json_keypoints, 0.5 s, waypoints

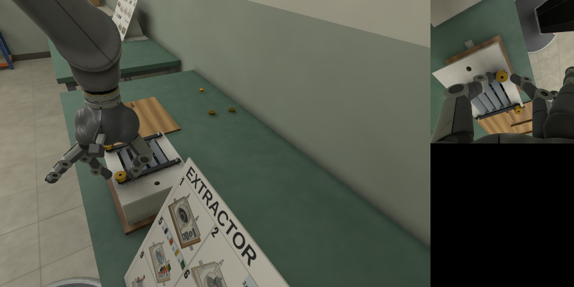R 400 13 120, -4 2 -100, -87 49 4, 34, tips 0 -30 176, 30 124 157, 0 27 178, -30 117 163. Base. Camera 344 -406 511, 48 62 -63, 81 -58 5
{"arm": {"points": [404.3, 10.5, 239.8, 423.0, -0.1, 118.8, 376.3, 26.2, 121.1], "thumb": [0.0, -29.7, 175.8], "index": [30.3, 124.1, 157.3], "middle": [0.0, 27.3, 178.1], "ring": [-30.3, 117.4, 163.3]}, "base": [0.0, 0.0, 0.000]}

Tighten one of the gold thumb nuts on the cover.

{"arm": {"points": [404.2, 10.4, 236.7, 422.7, 0.0, 115.6, 376.8, 25.9, 117.9], "thumb": [0.0, -27.7, 175.8], "index": [30.3, 124.2, 157.6], "middle": [0.0, 25.4, 178.1], "ring": [-30.3, 125.1, 156.7]}}
